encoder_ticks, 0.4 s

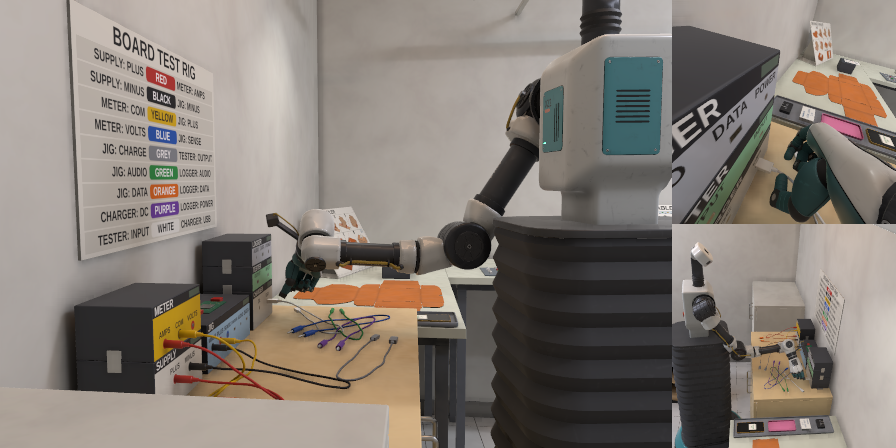R joints 27 -3 67 -44 -79 112, 571 -324 920, 43 -7 -90, -15 -99 0, 10, tips 17 29 106, 17 65 108, 6 43 73, -10 40 65, -21 39 59. Torso joints 449. Base. Camera 470 990 1198, -2 -100 -8, -100 2 -1
2353,2016,2808,1544,1150,3318,10,17,29,106,17,65,108,6,43,73,-10,40,65,-21,39,59,449,0,0,2048

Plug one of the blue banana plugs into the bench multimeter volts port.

2304,2006,2910,1539,1111,3280,11,17,29,106,17,65,108,6,43,73,-10,40,66,-21,39,60,449,0,0,2048
